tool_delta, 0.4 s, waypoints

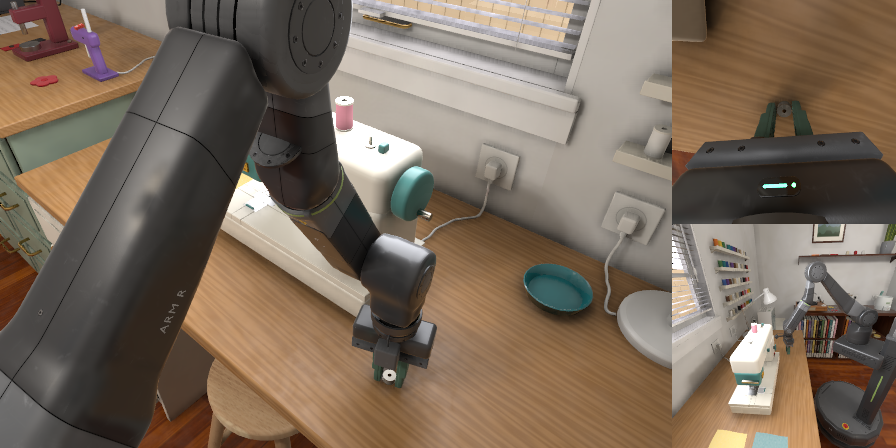R 82 661 449, 0 100 0, 93 0 -36, 23. Camera 674, 0 63 78, 100 0 0

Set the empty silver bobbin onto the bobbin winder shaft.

R500500490499500500486
